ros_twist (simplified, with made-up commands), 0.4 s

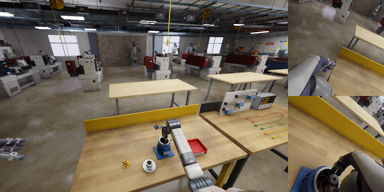R 565 -556 1014, 0 1 -100, 83 -55 0, 30, tips 15 25 124, 24 69 125, 7 69 126, -10 41 64, -21 39 57. L 612 144 1314, 9 -81 -58, -97 -20 14, 96, tips 15 12 123, 21 -106 124, 4 -106 125, -13 -107 122, -28 -104 102. Base. Camera 125 -53 1644, 75 -53 -40, -57 -82 0

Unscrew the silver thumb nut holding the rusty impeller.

right_twist: {linear: {x: -0.002, y: -0.001, z: 0.000}, angular: {x: -0.01, y: 0.01, z: -2.05}}
right_gripper: {position: 0.029}
right_thumb: {thumb_x: 0.000, thumb_y: 0.000, thumb_z: 0.000}
right_index: {index_x: 0.000, index_y: 0.000, index_z: 0.000}
right_middle: {middle_x: 0.000, middle_y: -0.003, middle_z: -0.003}
right_ring: {ring_x: 0.000, ring_y: -0.001, ring_z: 0.003}
right_little: {little_x: -0.001, little_y: 0.000, little_z: 0.004}
left_twist: {linear: {x: 0.000, y: 0.000, z: 0.000}, angular: {x: 0.00, y: 0.00, z: 0.00}}
left_gripper: {position: 0.096}
left_thumb: {thumb_x: 0.000, thumb_y: 0.000, thumb_z: 0.000}
left_index: {index_x: 0.000, index_y: 0.000, index_z: 0.000}
left_middle: {middle_x: 0.000, middle_y: 0.000, middle_z: 0.000}
left_ring: {ring_x: 0.000, ring_y: 0.000, ring_z: 0.000}
left_little: {little_x: 0.000, little_y: 0.000, little_z: 0.000}
cmd_vel: {linear: {x: 0.000, y: 0.000}, angular: {z: 0.000}}
